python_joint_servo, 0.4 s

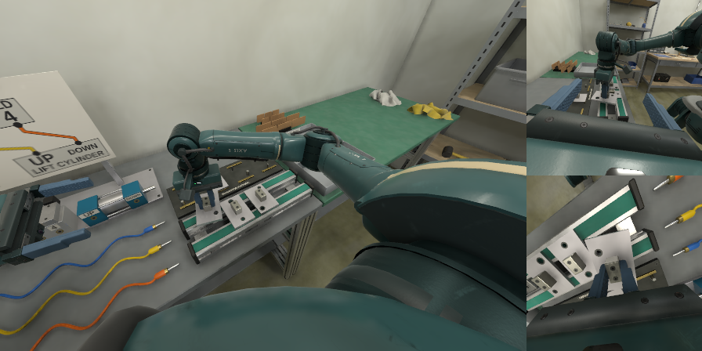R joints 68 28 -72 96 -108 99 -100, 465 -103 967, -1 -1 -100, 30 95 -1, 21. L joints 34 32 -18 91 -58 82 -74, 462 111 1115, -11 -99 -7, -98 12 -14, 110. Torso joints 460. Base. Camera 97 -47 1393, 60 -41 -69, -57 -82 0
right.servo_j([1.194, 0.491, -1.261, 1.667, -1.889, 1.728, -1.740])
right.gripper.move(0.021)
left.servo_j([0.586, 0.558, -0.316, 1.586, -1.009, 1.429, -1.283])
left.gripper.move(0.110)
torso.move(0.460)
base.move(0.000, 0.000, 0.000)

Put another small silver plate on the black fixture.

right.servo_j([1.158, 0.537, -1.156, 1.547, -1.939, 1.744, -1.155])
right.gripper.move(0.013)
left.servo_j([0.584, 0.558, -0.316, 1.586, -1.009, 1.429, -1.284])
